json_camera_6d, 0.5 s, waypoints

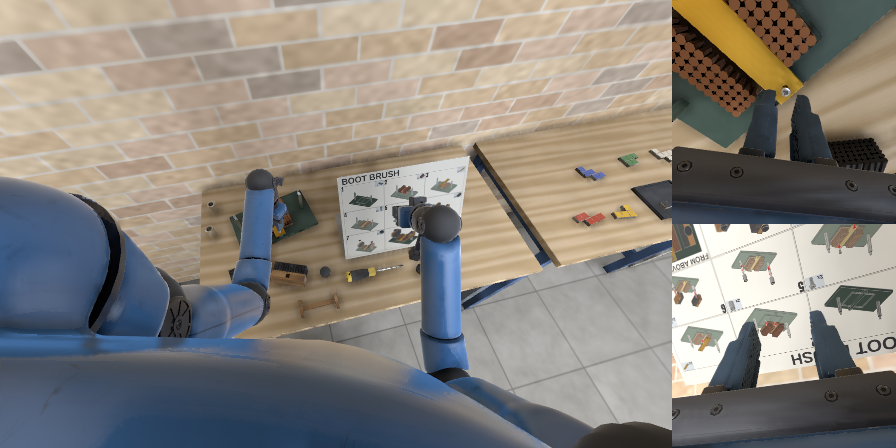R 192 -35 742, -4 -16 99, -100 4 -3, 48. L -203 2 920, 0 51 86, 89 39 -23, 18. Base. Head 17 59. Camera 875, 0 -51 -86
{"right": {"position": [0.192, -0.035, 0.742], "rotation": [0.039, 0.986, 0.161, -0.999, 0.044, -0.031], "gripper": 0.048}, "left": {"position": [-0.203, 0.002, 0.920], "rotation": [0.455, -0.766, 0.453, 0.890, 0.391, -0.234], "gripper": 0.018}, "base": [0.000, 0.000, 0.000], "head": [0.292, 1.036]}

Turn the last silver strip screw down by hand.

{"right": {"position": [0.192, -0.035, 0.742], "rotation": [0.039, 0.986, 0.161, -0.999, 0.044, -0.031], "gripper": 0.048}, "left": {"position": [-0.201, 0.013, 0.933], "rotation": [0.240, -0.836, 0.494, 0.971, 0.206, -0.123], "gripper": 0.018}, "base": [0.000, 0.000, 0.000], "head": [0.292, 1.036]}
